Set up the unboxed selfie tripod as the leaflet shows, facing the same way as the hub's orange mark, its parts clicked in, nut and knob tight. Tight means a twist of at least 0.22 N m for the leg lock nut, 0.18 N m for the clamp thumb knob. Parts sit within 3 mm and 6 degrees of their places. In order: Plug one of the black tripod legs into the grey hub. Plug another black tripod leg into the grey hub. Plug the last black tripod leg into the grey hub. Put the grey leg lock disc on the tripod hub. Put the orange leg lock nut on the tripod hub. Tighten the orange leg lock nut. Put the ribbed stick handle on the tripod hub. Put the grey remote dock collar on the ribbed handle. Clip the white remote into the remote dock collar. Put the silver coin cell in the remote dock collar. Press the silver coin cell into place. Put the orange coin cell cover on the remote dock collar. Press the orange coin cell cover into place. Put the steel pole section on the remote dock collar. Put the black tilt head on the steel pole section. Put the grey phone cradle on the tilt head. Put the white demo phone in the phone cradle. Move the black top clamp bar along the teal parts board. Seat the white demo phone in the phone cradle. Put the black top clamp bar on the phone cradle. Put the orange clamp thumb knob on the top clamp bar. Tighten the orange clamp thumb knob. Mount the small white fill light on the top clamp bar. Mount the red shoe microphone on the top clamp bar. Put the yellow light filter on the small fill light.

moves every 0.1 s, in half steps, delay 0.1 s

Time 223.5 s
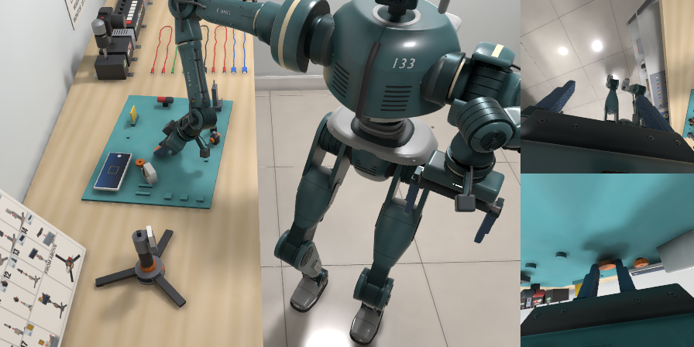C545 R422754517433571519473501404029e451655552 L576668379500600499415500553110e650626389

R500508500
R500508500
R500500500
hold
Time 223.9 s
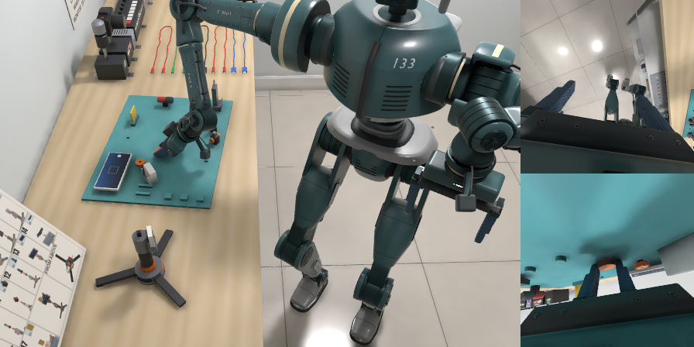C545 R422755517432571519473500404029e451657552 L576668379500600499415500553110e650626389

hold
hold
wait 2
R500500500500500500513
hold
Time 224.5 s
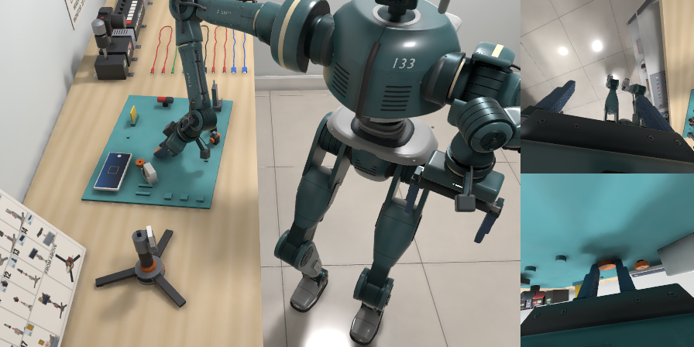C545 R422755517433571519473500404031e451657552 L576668379500600499415500553110e650626389

hold
hold
hold
R500494500
R500486498
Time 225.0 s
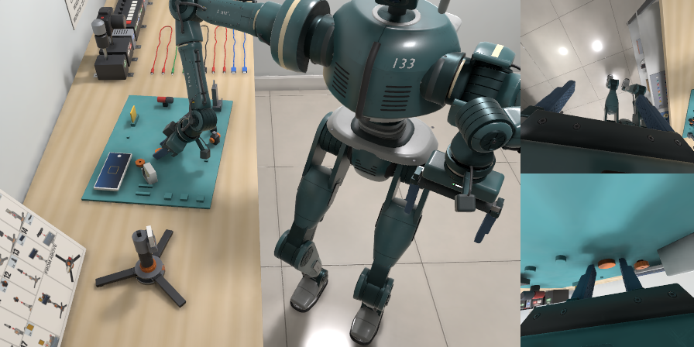C545 R422755517433571519473500404042e451656552 L576668379500600499415500553110e650626389

R497470488498502498500
R493454470494502494500
R486442445491504486500
R484438421487506479500
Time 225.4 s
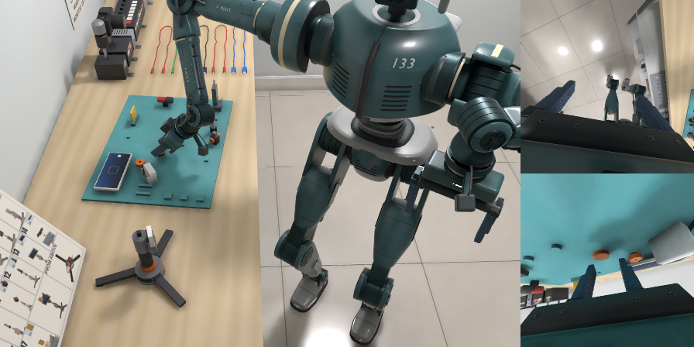C545 R421749515434573518472499404042e450650551 L576668379500600499415501553110e650626389

R480438409483508471500
R480440405478512461500
R487454425474516453500
R498472456472518445500
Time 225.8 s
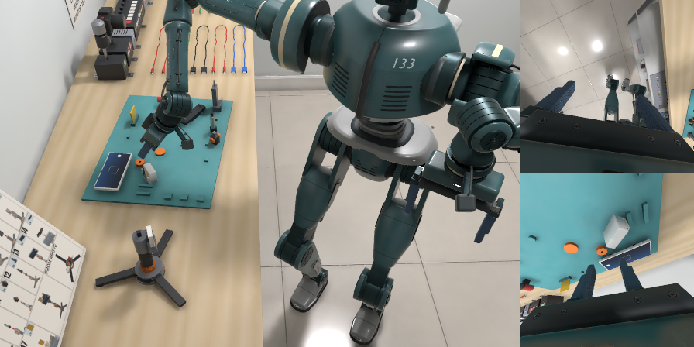C545 R417735496452587512466494406042e450643549 L576668379500600499415501553110e650626389

R508498498473518443500
R518524543474518445500
R525542577480516451500
R528554597484514457500
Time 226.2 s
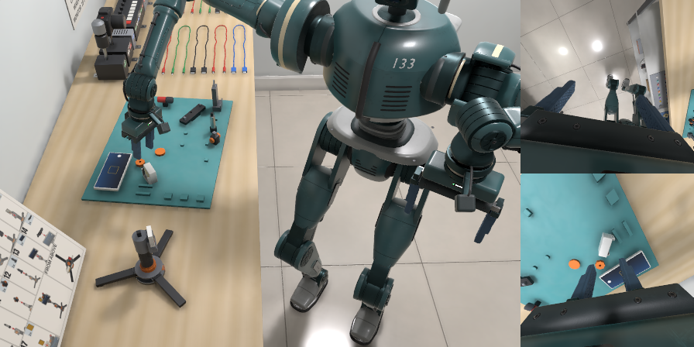C545 R418734495490600498451494413042e452637550 L576668379500600499415500553110e650626389

R526556591489512467500
R521554575493508476500
R516544547495504486500
R509530524498502494500
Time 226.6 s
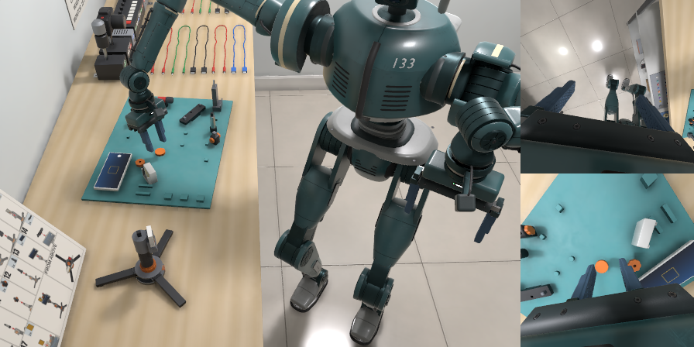C545 R423745513514598489442499418042e454637553 L576668379500600499415500553110e650626389

R506516508
R502506502
R500502500500500498500
hold
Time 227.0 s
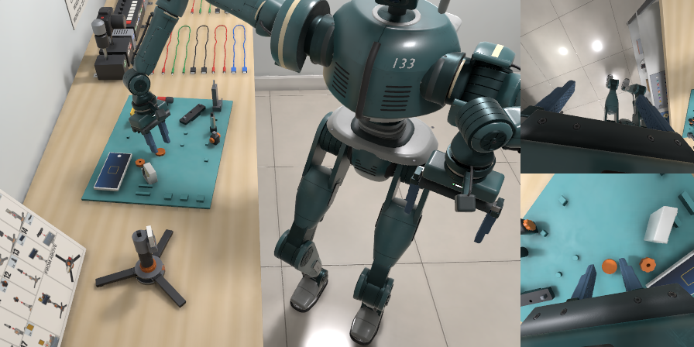C545 R424749517517598488442500419042e453640554 L576668379500600499415500553110e650626389

R500500500
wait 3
R500502500
R498506502500500502500
R496510502
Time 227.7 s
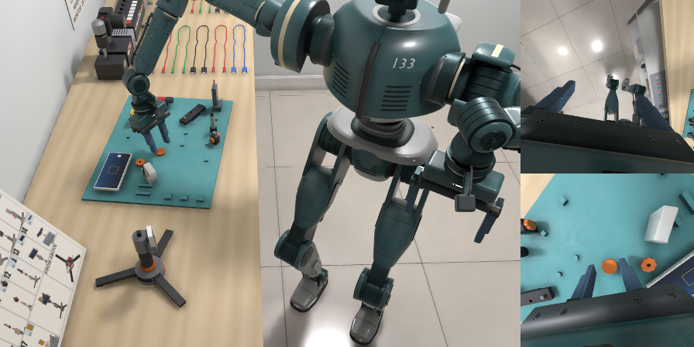C545 R424750517517598488442500419042e453640554 L576668379500600499415500553110e650626389

R494512504
R494512504
R496510502500498502500
R498510500
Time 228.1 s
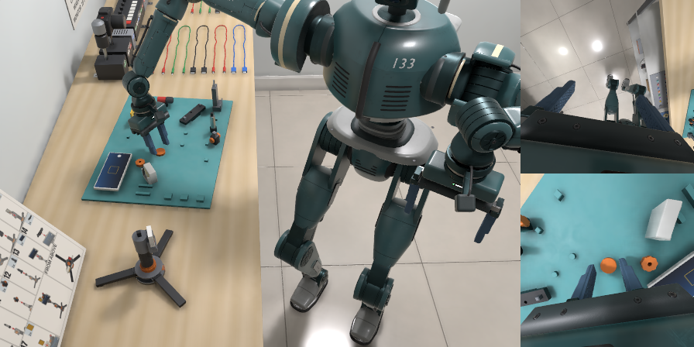C545 R423752517517598488441500419042e453642553 L576668379500600499415500553110e650626389

R500510500
R500512500
R500512500
R500510500
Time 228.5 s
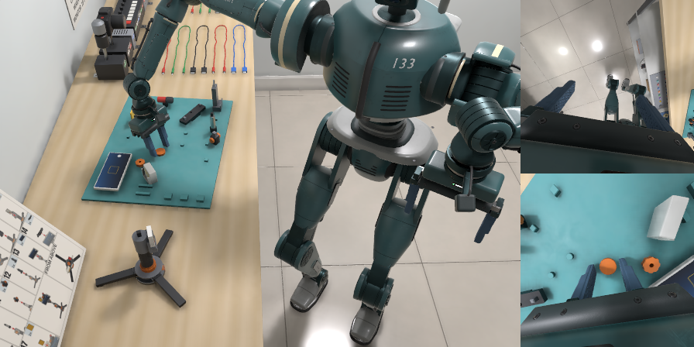C545 R422754517516598488442499418042e453644553 L576668379500600499415500553110e650626389

R500510500
R500512500
R500500500
hold
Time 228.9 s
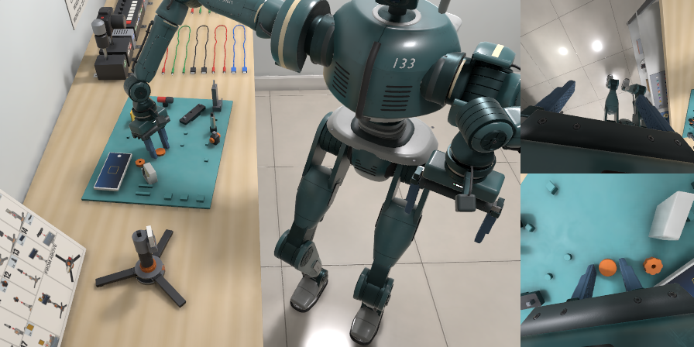C545 R422756517516598488442499418042e452645553 L576668379500600499415500553110e650626389

hold
hold
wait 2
R500498500500502500500
R500496500500502498460
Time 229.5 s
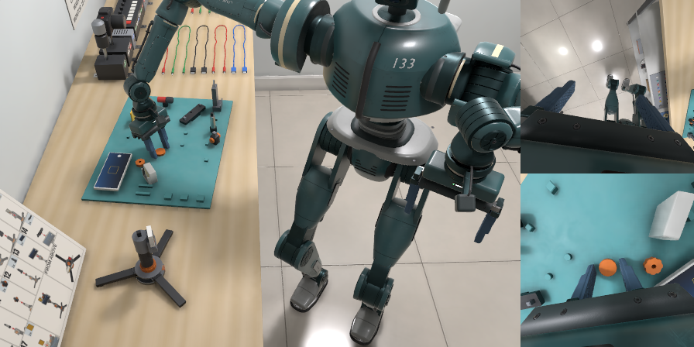C545 R422756517516598488442499418042e452645553 L576668379500600499415500553110e650626389

R500496500500502498460
R500498500500500500461
R500500500
hold
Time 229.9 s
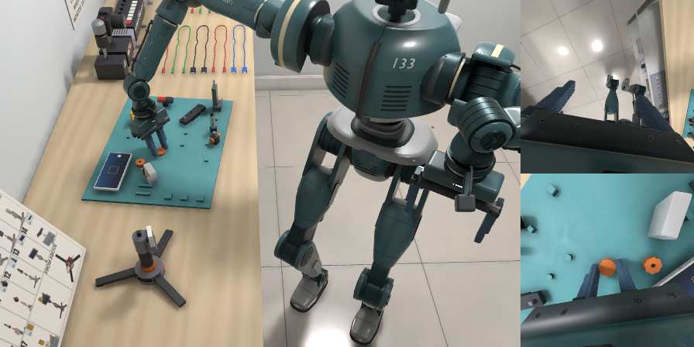C545 R422755517516598488441500419030e452645553 L576668379500600499415500553110e650626389

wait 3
R500490500
R498478498502500500500
R491462486504500502500
R479448471508500506500
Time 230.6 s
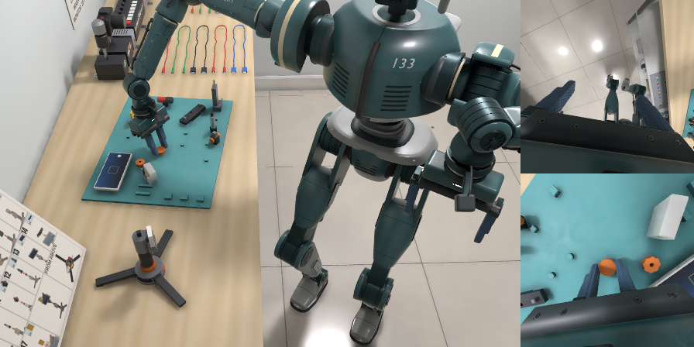C545 R422753517516598488442500419029e453643553 L576668379500600499415501553110e650626389

R464440446516498511500
R451440424523496515500
R448444410525492523500
R450444404525488529500
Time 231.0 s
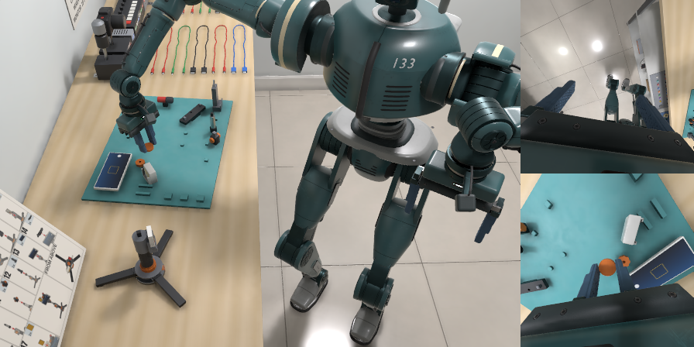C545 R416741506509600499443505418029e452644552 L576668379500600499415500553110e650626389

R467448398522480539500
R483452389520474547500
R509464384514466553500
R535476383505458556500
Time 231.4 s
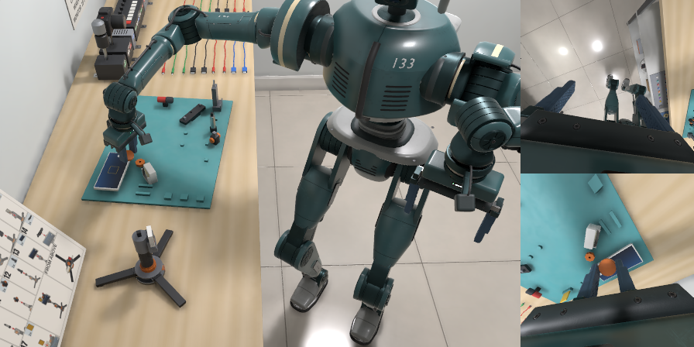C545 R409730485482597515453504412029e449670545 L576668379500600499415501553110e650626389

R557488388497456558500
R569496389489458560500
R577500387485462557500
R579498387481468555500
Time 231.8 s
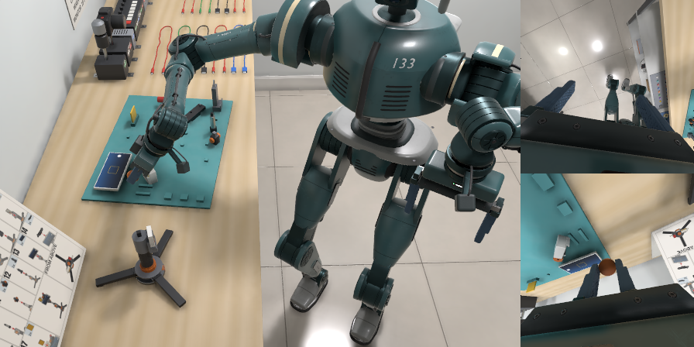C545 R420727460441580502482490402029e450684534 L576668379500600499415501553110e650626389

R577496387479474555500e527572427
R575494387477478555500
R569494389478482551500
R561494395478486545500
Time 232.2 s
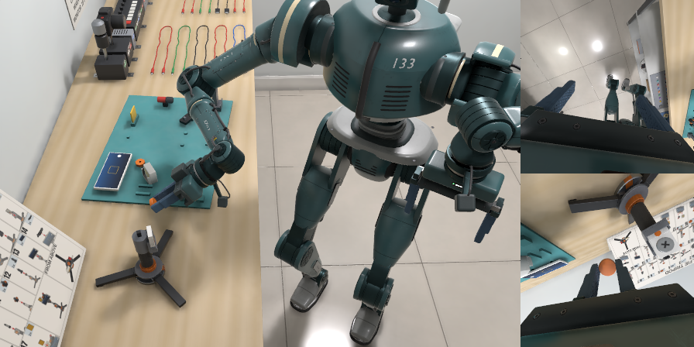C545 R436726437416549478509474404029e456699518 L576668379500600499415501553110e650626389

R536492416482490535500
R509494440487492523500e514510457
R489498467493496514500
R485500487
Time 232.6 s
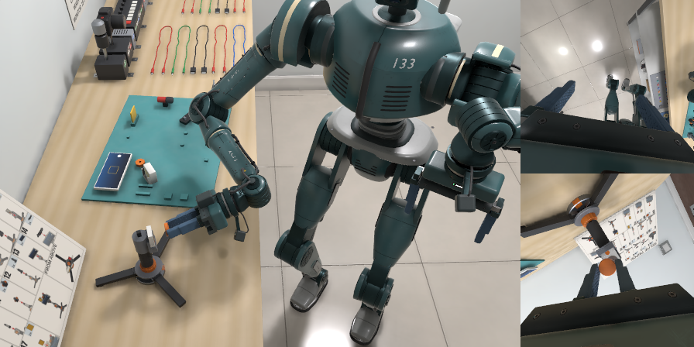C545 R445725418408522467525466409029e464707504 L576668379500600499415501553110e650626389

R488500495
hold
hold
hold
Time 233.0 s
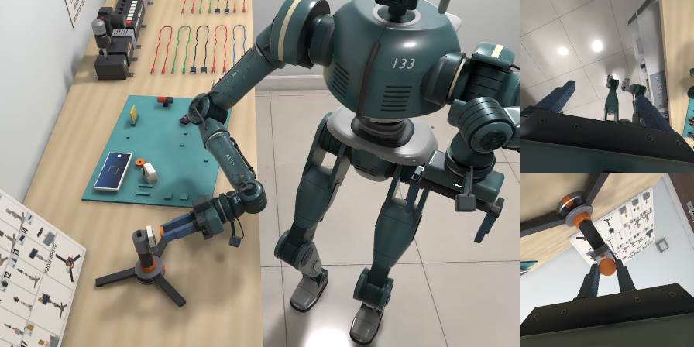C545 R443725416408520466526466410029e463707503 L576668379500600499415500553110e650626389

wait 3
R498500500
R492500498
R488498497
R490498498
R492500498
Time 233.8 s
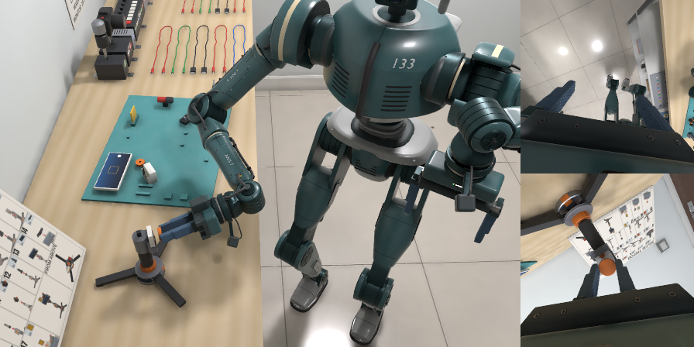C545 R441725416408520466526466410029e463707503 L576668379500600499415500553110e650626389

R492500498
R492500498
R494500498
R494500498
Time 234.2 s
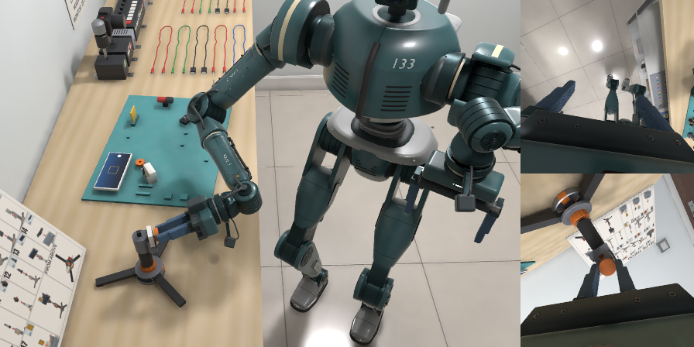C545 R440725415408520466526466410029e463706503 L576668379500600499415500553110e650626389

hold
R496500500
R494500500
R500500500
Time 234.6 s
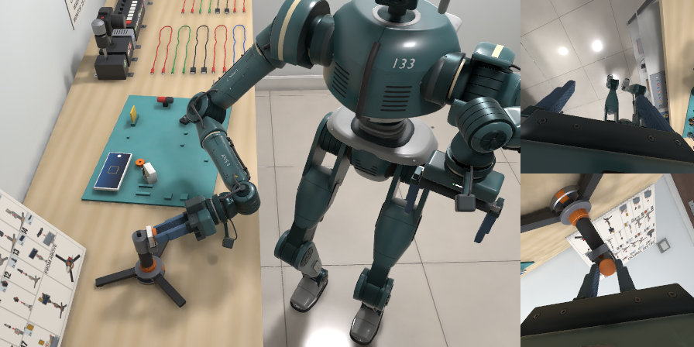C545 R439725415408520466526466410029e462706503 L576668379500600499415500553110e650626389

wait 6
R498500500
R496500500
hold
hold
hold
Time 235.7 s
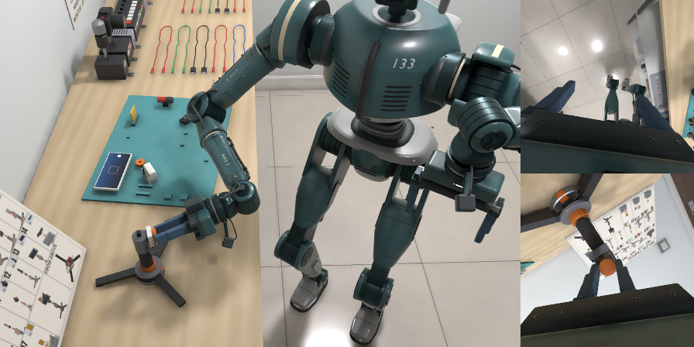C545 R439725415408520466526466410029e462706503 L576668379500600499415500553110e650626389

hold
R498502500
R500500500
hold
R500500500
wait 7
R500502500500500500513
hold
hold
hold
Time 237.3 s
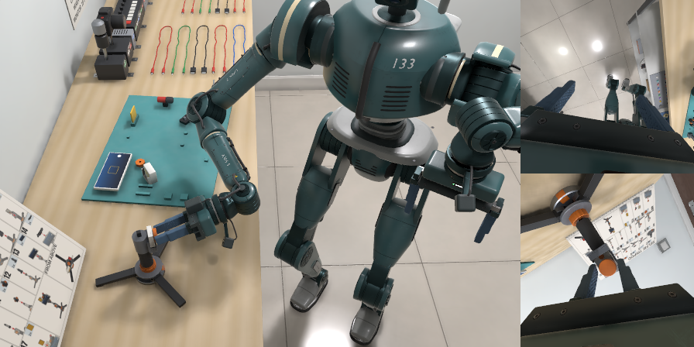C545 R439725415408520466526466410041e463706503 L576668379500600499415500553110e650626389

R506498502
R514496505
R520494507506498498500
R524494509514496497500
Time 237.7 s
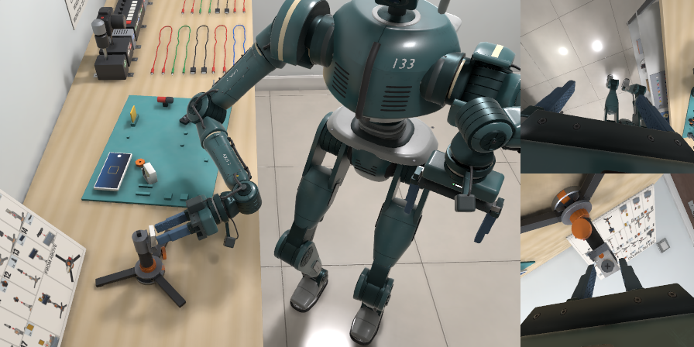C545 R440724416408520466526466410042e463706503 L576668379500600499415500553110e650626389

R518492507526494491500
R506492502543488486500
R494490498555482482534e472466493
R488492495559478481500e468458489
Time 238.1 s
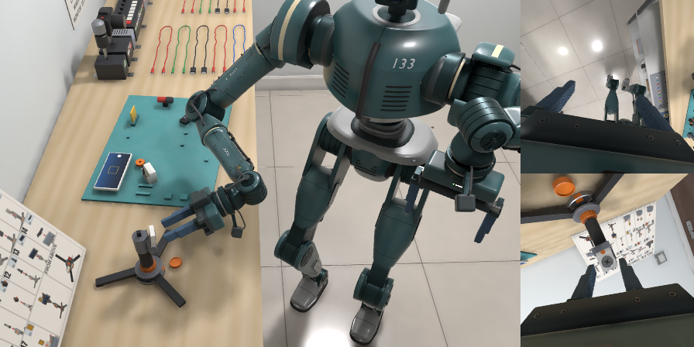C545 R444723417412532466529483406042e461705503 L576668379500600499415500553110e650626389

R484492495559474479500e468456489
R484492495559470477500
R486492495557466475500
R488490495555462474500
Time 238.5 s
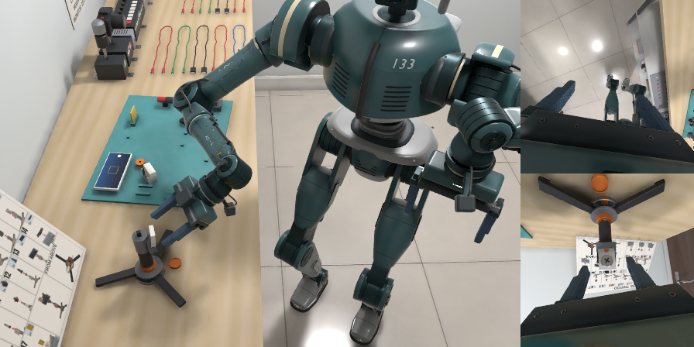C545 R441721416424558471547517413071e455696501 L576668379500600499415500553110e650626389

R488492495551460474500
R488490495549456472500
R490490498545454470500
R490488498541450470500
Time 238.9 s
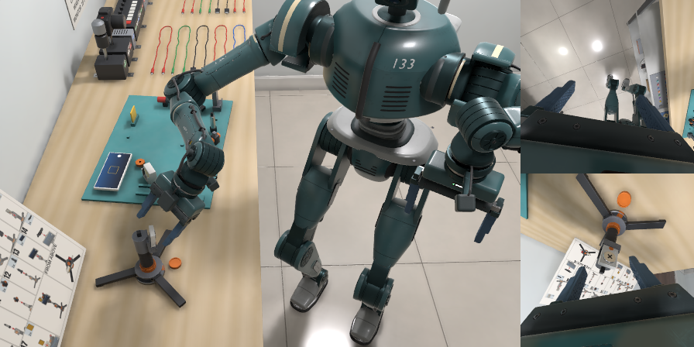C545 R438719415445581479574535442076e451687498 L576668379500600499415500553110e650626389

R490488498537448470500
R490486496536446468500
R492488496532446465500
R492488498526446465500
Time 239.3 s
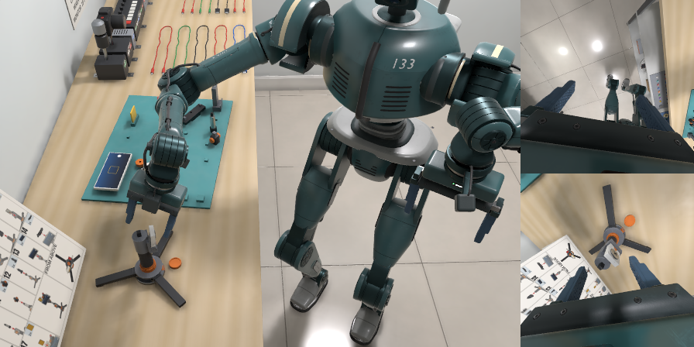C545 R436716414471595489595526483076e449680494 L576668379500600499415501553110e650626389

R492492498519450469500
R494500500515460475500
R498508500509474484500
R498512500504486492500
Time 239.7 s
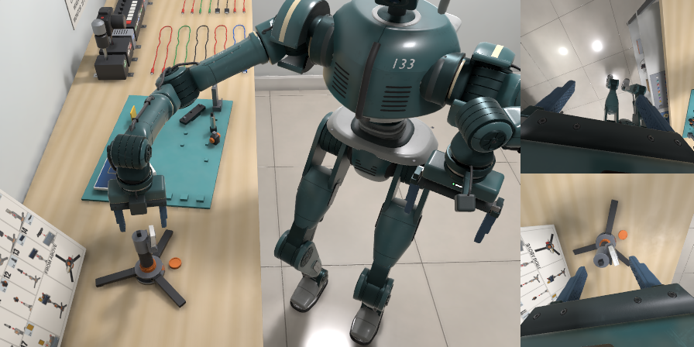C545 R434715414497600498598504521076e449676487 L576668379500600499415501553110e650626389

R498510500
R498506500
hold
R500500500500500500500
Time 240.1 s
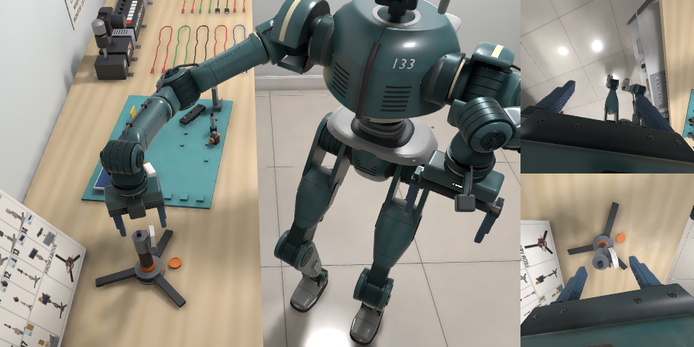C545 R434717414500600500596500527076e450676486 L576668379500600499415500553110e650626389

R500500500
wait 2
R502488496500496502500
R506474490500488506500
R515456479501474514500
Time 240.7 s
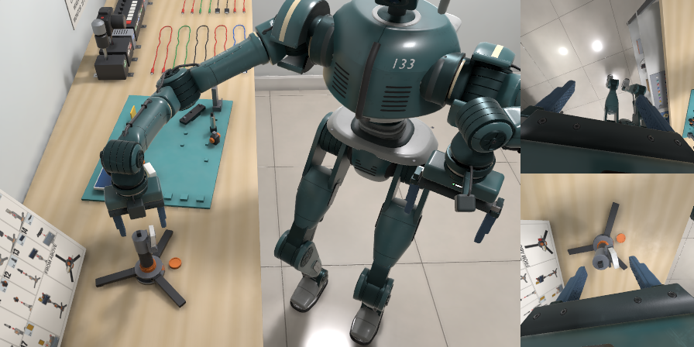C545 R434716414500600500596500528076e450675485 L576668379500600499415501553110e650626389

R523442471503462522466
R535444474505450530500
R543456482508440534500e499470488
R546480496512438537500e492464502
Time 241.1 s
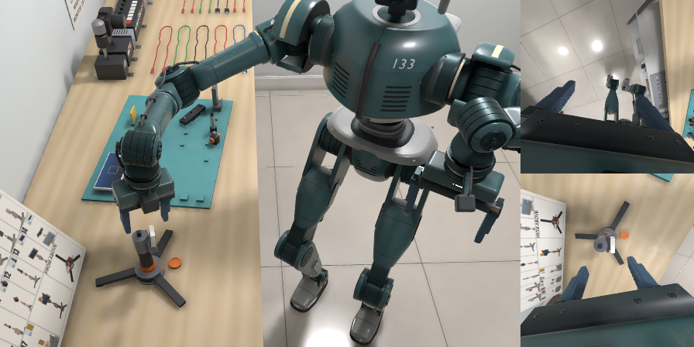C545 R439705409484599500584513552066e451671481 L576668379500600499415500553110e650626389

R545506512516440537500
R539540526520442535500
R531566531524444535500
R515590531526448535500
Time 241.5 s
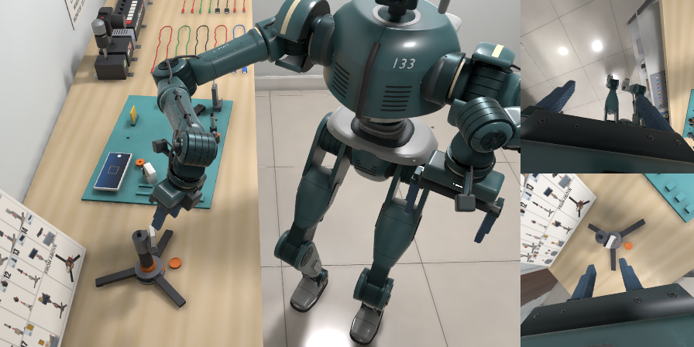C545 R449708411455589498541523588042e449668483 L576668379500600499415500553110e650626389

R501608530527452533500
R485620523527458529500
R475622519525466525500
R473610511519474519500
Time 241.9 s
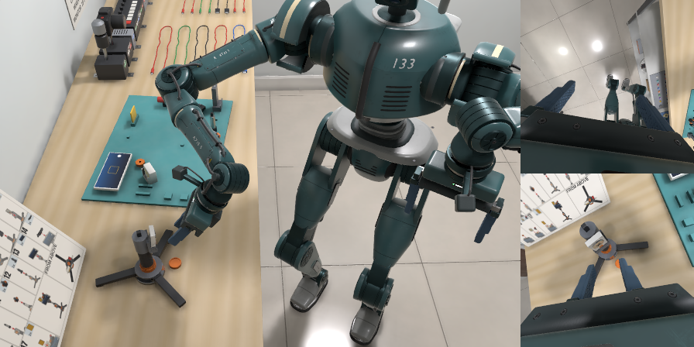C545 R448732417436577496505509599042e451677485 L576668379500600499415500553110e650626389

R476592507513480515500
R484560503508490508500
R494534502504496504500
R498514500
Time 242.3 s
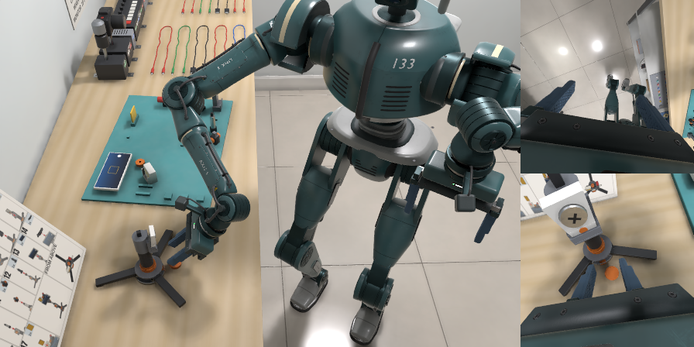C545 R444748419430571495493500600042e453682484 L576668379500600499415501553110e650626389

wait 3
R500500500
hold
hold
R502502500
R502506502
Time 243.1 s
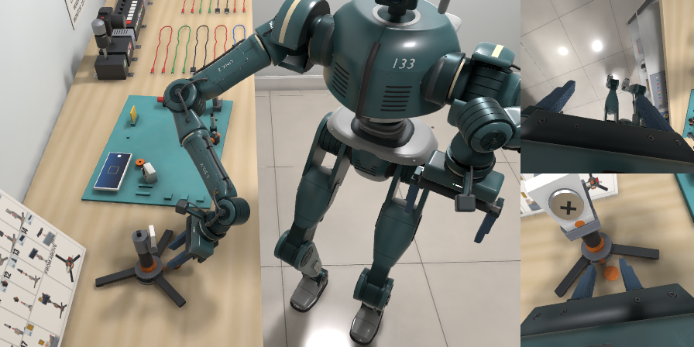C545 R444750419429571495492500600042e453683484 L576668379500600499415500553110e650626389

R502510502
R502512502500500498500
R504512502
R504512502
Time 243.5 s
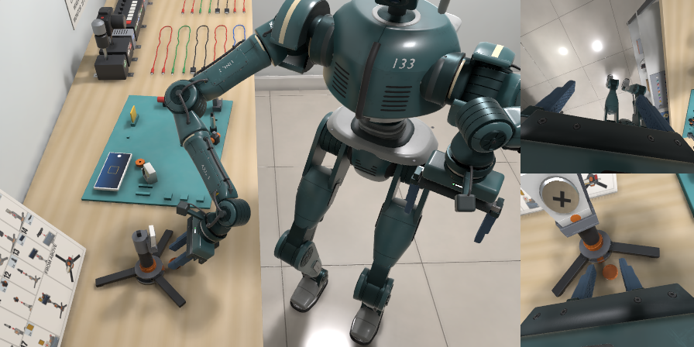C545 R444752419430571495492500600042e454684484 L576668379500600499415500553110e650626389

R502512502
R500512500
R500510500
R502510500
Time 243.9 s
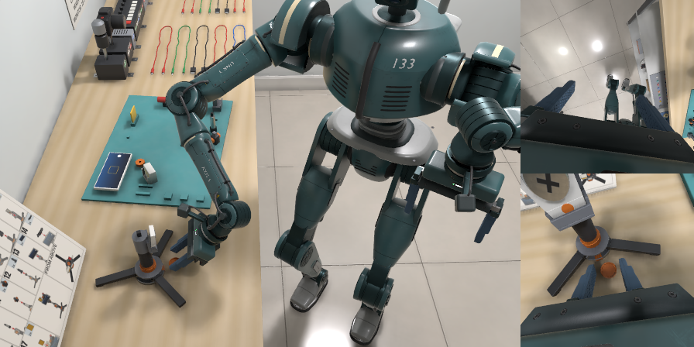C545 R444754419430571495492500600042e454685484 L576668379500600499415500553110e650626389

R500510500
R500512500
R500512500
R500510500
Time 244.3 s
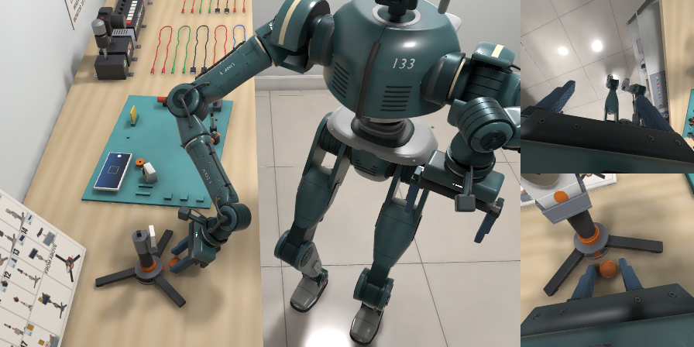C545 R445757419430571495492500600042e455686484 L576668379500600499415500553110e650626389

R500500500
hold
hold
hold
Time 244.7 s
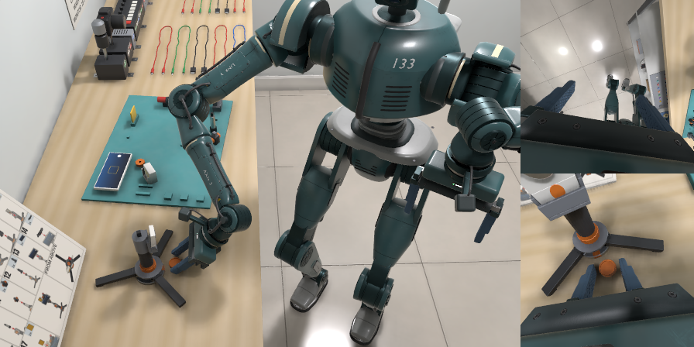C545 R445757419430571495492500600042e455686484 L576668379500600499415500553110e650626389

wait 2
R498498500
R498496500500500500460
R498496500500500500460
R498498500500500500462
hold
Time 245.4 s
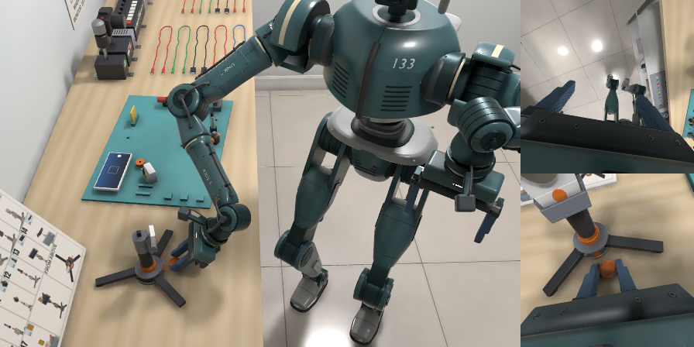C545 R444757419430571495492500600030e455686484 L576668379500600499415500553110e650626389

hold
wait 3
R500490500
R500478504
R495466522500504500500
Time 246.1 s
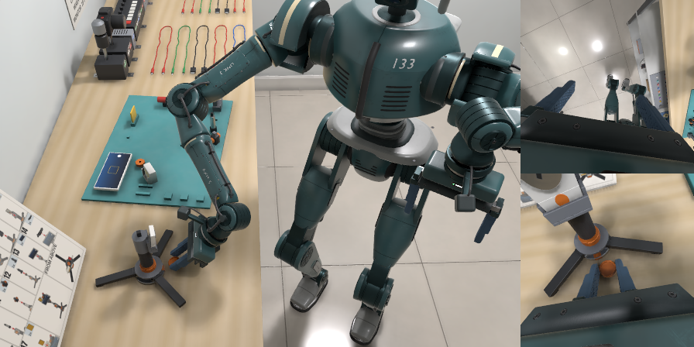C545 R444755419430571495492500600030e455685484 L576668379500600499415500553110e650626389

R490462546500508500500
R480468583500514500500
R473476613500518498500
R470484631502520498500
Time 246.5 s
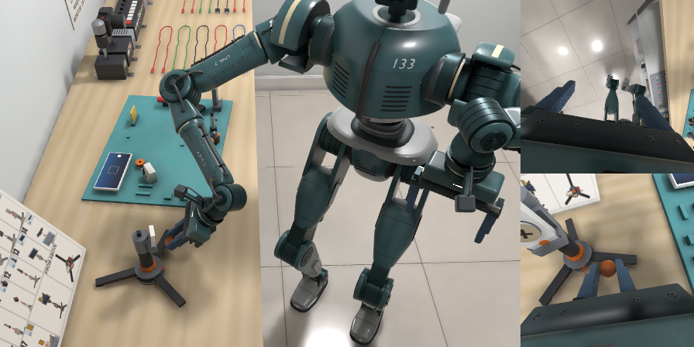C545 R441748432430572499499500600030e450682492 L576668379500600499415500553110e650626389

R470486641502522500500
R470486641500522500500
R467486643500522500500
R468486641502522500500
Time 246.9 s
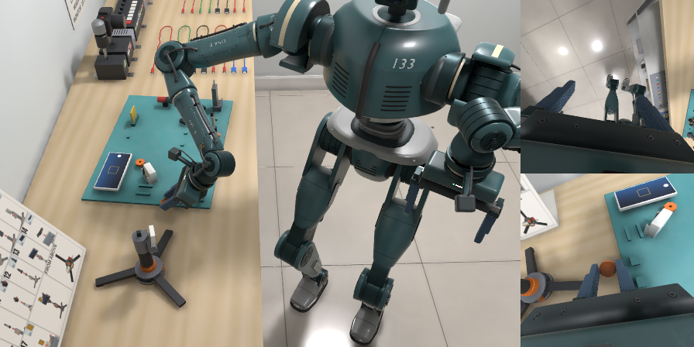C545 R435744462431572510514500599030e444676515 L576668379500600499415500553110e650626389

R468486641502522500500
R468486641502522500500
R469486643502522500500
R472488635502520502500
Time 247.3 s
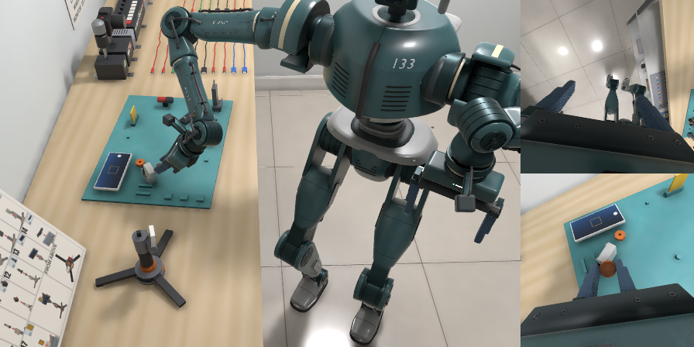C545 R428741492434572521530499595030e446665540 L576668379500600499415500553110e650626389

R472492625500520502500
R480506595500516502500
R485518565502510500500
R493524532
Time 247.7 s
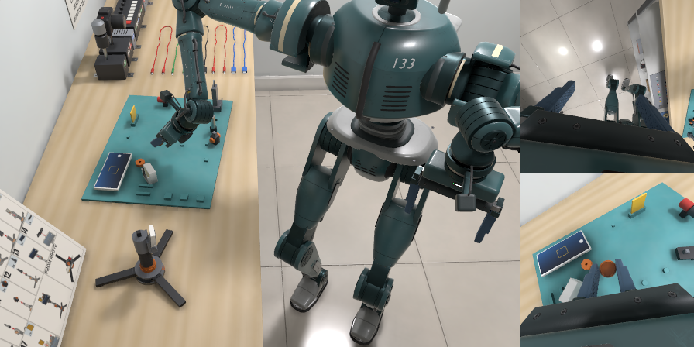C545 R423741516436571530542500591030e453654555 L576668379500600499415500553110e650626389

R498520510500502500500
R500512500
R500504500
hold
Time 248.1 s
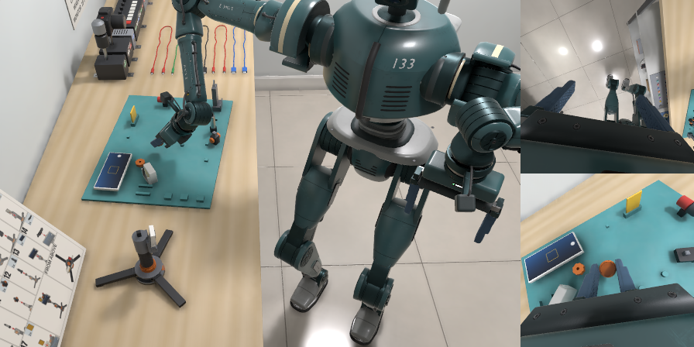C545 R422745518437571531544499590030e453654555 L576668379500600499415500553110e650626389

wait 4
R500510500498500496500
R498520500494500490500
R498524500489500475500
R496522502482500461500
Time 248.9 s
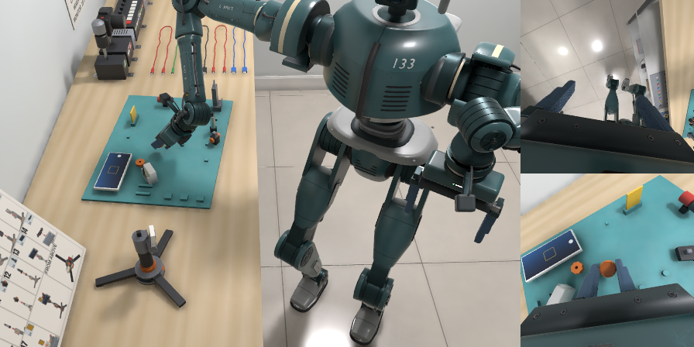C545 R422747518439574530543499590030e453654555 L576668379500600499415500553110e650626389

R498516502476500449500e526472537
R500510502473500439500e530476539
R502506500469500439500e523484527
R502504500471502441500
